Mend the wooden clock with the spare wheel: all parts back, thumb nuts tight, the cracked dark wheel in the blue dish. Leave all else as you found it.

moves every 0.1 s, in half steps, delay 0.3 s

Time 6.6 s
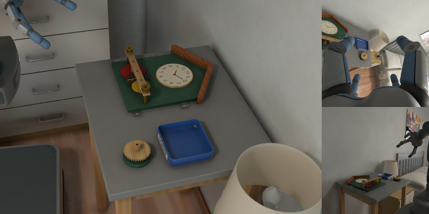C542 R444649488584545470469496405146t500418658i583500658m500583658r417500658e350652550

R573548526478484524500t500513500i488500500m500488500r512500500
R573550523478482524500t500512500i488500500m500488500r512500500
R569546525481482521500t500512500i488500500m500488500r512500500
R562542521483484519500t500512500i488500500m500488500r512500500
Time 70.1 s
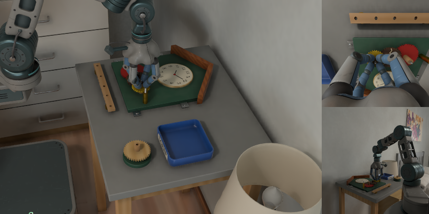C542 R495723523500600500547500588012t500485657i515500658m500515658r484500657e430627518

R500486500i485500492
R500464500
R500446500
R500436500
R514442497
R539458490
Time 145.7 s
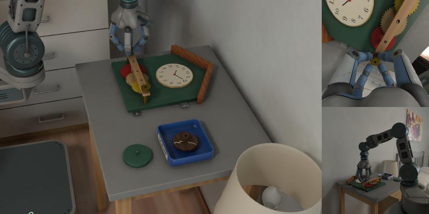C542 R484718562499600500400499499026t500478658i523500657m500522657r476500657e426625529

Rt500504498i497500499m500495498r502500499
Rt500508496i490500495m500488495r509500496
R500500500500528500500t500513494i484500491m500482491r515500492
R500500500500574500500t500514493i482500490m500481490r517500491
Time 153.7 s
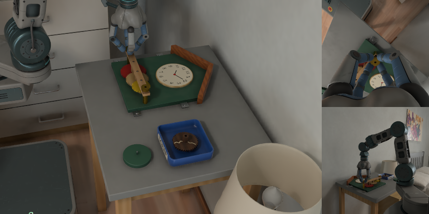C542 R484718562500600500600500508021t500480657i519500658m500520658r480500657e425624532

R500498500500620500500
R500500500500622500500
R500500500500622500500e497498506
R500498500500620500500
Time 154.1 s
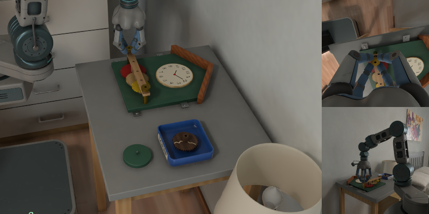C542 R484718562500600500577500436021t500480657i519500658m500520658r480500657e425623534

R500498500500620500500
R500500500500614500500t500509496i486500493m500485493r513500494
R500498500499576499500t500503499i495500498m500495498r505500498
R500498500499534499500t500499500i501500500m500501500r499500500
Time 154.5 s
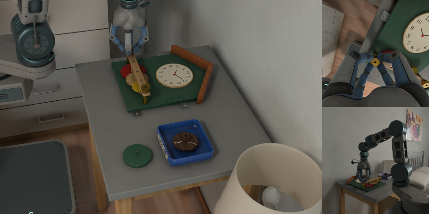C542 R484718562499600500489500401021t500480657i519500658m500520658r480500657e424623536

R500500500500506500500t500497500i503500500m500503500r497500500
R500500500500488500500t500495500i505500500m500505500r495500500
R500500500500448500500t500494499i506500499m500506499r494500499
R500500500500408500500t500496500i504500500m500504500r497500500
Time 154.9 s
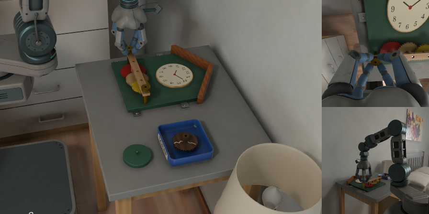C542 R484718562500600500445500416024t500479658i521500658m500522658r478500658e423623538

R500500500500388500500t500499500
R500500500500384500500
R499500501500384500500e506504481
R500500500500384500500
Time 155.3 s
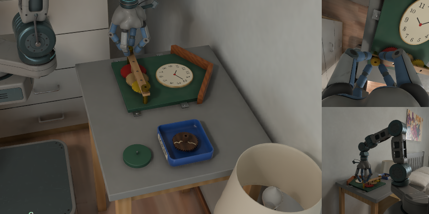C542 R484718562500600499488499401035t500473657i526500658m500527658r473500657e423623537

R500498497500384500500
R500500500500384500500
R499500501500384500500
R500500500500384500500
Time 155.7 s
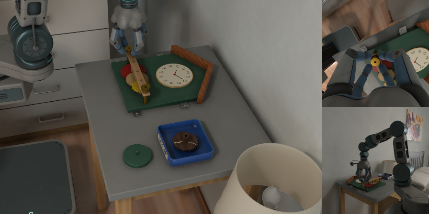C542 R484718562500600499559499419035t500474657i527500658m500527658r474500657e424623534

R500500500499384501500
R500500500499386501500
R500500500500386500500
R500500500500384500500
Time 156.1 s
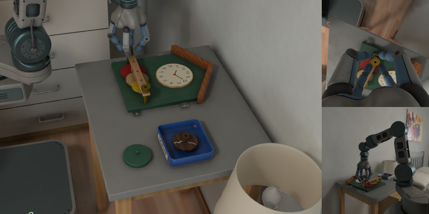C542 R484718562501600500600499501035t500474657i527500658m500527658r474500657e424624532

R500500500500384500500
R500500500500384500500
R499500499500384500500
R499500499500384500500
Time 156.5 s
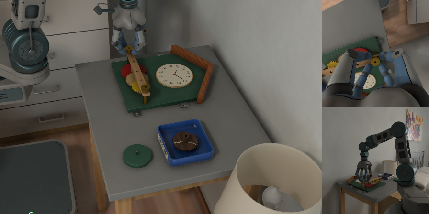C542 R484718562501600500565500576035t500474657i527500658m500527658r474500657e425624531

R500500500500386500500
R501498501500386500500
R500500500499384499500
R500500500499384499500
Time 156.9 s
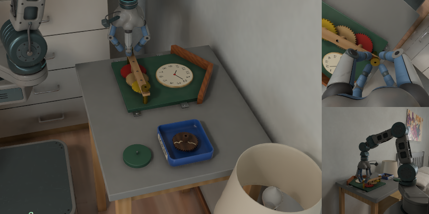C542 R484718562500600501486499599035t500474657i527500658m500527658r474500657e425624530

R500500500500384500500
R500500500500390500500t500505500i494500499m500494499r505500500
R500500500500424500500
R500498500500462500500t500505500i495500500m500494500r505500500
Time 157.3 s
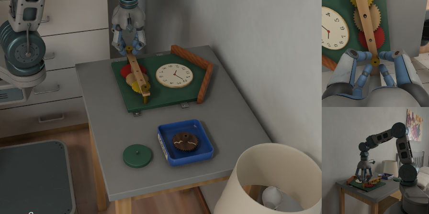C542 R484718562500600500417500556035t500474657i527500658m500527658r474500657e426625529

R500500500500486500500t500505500i496500500m500495500r505500500
Rt500501500i496500500m500495500r505500500
Rt500502498i497500498m500496498r503500498
Rt500507496i490500495m500490495r510500495
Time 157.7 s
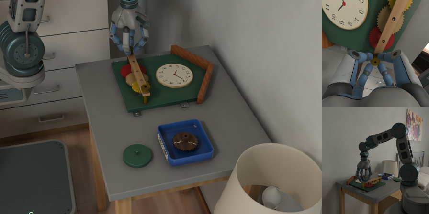C542 R484718562500600500401500511024t500478658i522500657m500522658r478500658e426625529

Rt500512494i484500491m500484491r516500491
R500500500500524500500t500517491i475500486m500475485r525500485
R500498500500568500500t500522488i468500480m500468479r532500479e500502494
R500498500500600500500t500522488i468500480m500467479r532500479
R500498500500610500500i468500479
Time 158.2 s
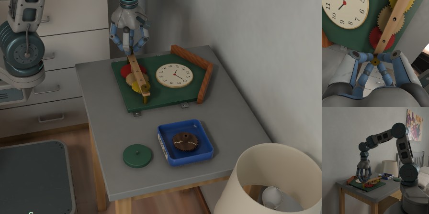C542 R484718562500600500401500511021t500480657i520500657m500520657r480500657e426625529

R500498500500612500500m500467478r532500479
R500498500500612500500
R500498500500610500500
R500498500500610500500
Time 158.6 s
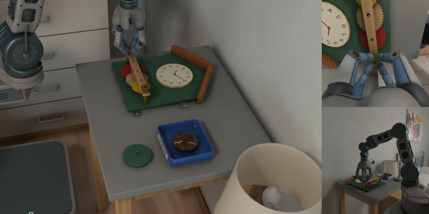C542 R484718562500600500426500567020t500481656i519500656m500519657r481500657e426625529

R500498500500612500500
R500498500500612500500
R500498500500612500500
R500498500500612500500
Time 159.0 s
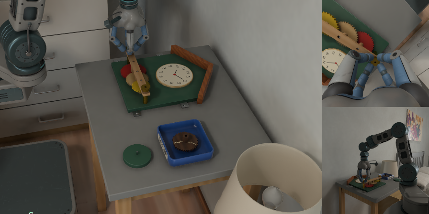C542 R484718562500600500497500600020t500481656i519500656m500519657r481500657e426625530

R500498500500612500500
R500498500500610500500e500500500
R500498500500610500500
R500498500500612500500
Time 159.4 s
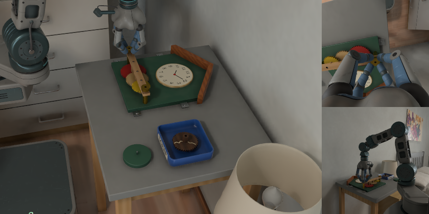C542 R484718562500600500571500570020t500481656i519500656m500519657r481500657e425624531

R500498500500600500500
R500498500500574500500
R500498500500556500500
R500498500500550500500
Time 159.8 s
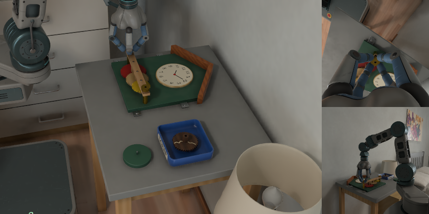C542 R484718562500600500600500496020t500481656i519500656m500519657r481500657e425624532

R500498500500550500500
R500498500500550500500
R500498500500548500500
R500498500500548500500
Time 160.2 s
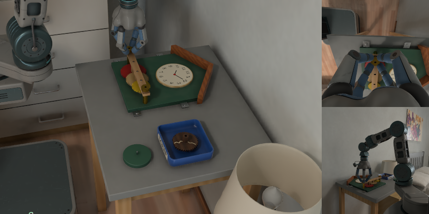C542 R484718562500600499587500451020t500481656i519500656m500519657r481500657e425623533

R500498500500550500500
R500498500500550500500
R500498500500542500500
R500498500500530500500
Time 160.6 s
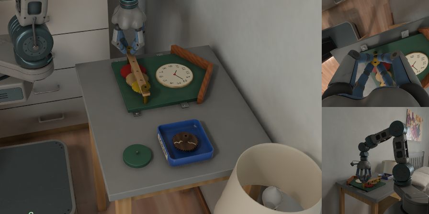C542 R484718562500600499564500424020t500481656i519500656m500519657r481500657e425623534

R500496500501522499500
R500496500501518499500
R500498500500518500500
R500500500500496500500
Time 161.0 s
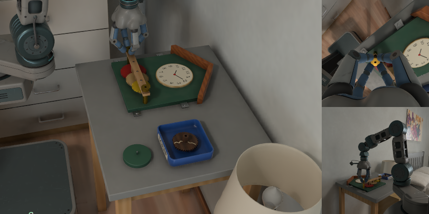C542 R484718562500600499539500408020t500481656i519500656m500519657r481500657e424623535

hold
hold
hold
hold
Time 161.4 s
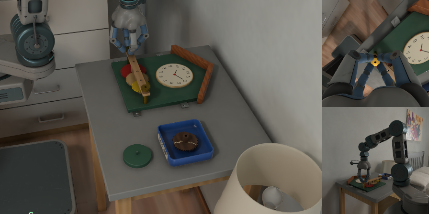C542 R484718562500600500533500406020t500481656i519500656m500519657r481500657e424623535

R500498500t500513494i480500489m500479488r521500489
R500496500t500502499i496500498m500496498r504500498
Rt500498500i502500500m500502500r498500500
Rt500496500i504500500m500504500r496500500
Rt500494500i506500500m500507500r494500500
Rt500493500i506500500m500507500r493500500
Rt500496500m500505500r495500500
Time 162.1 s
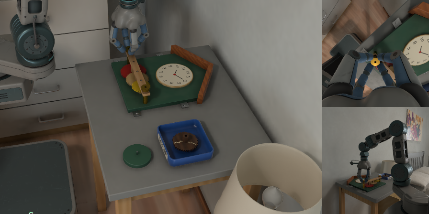C542 R484718562500600500535500406024t500478657i522500657m500521657r478500657e424623535

R500488500t500489500i511500500m500511500r489500500
R500468500t500481500i520500500m500519500r481500500
R500446500
R503426500t500490500i512500500
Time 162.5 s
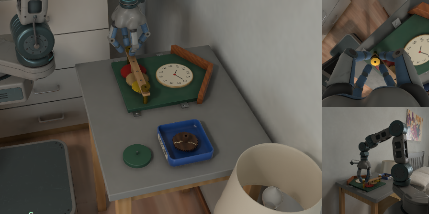C542 R484718562500600500535500406038t500472657i528500657m500528657r472500657e424623535

R504424501500500494500r495500500
R503440500502500483500
R503456500504500471500
R506462500506500467500
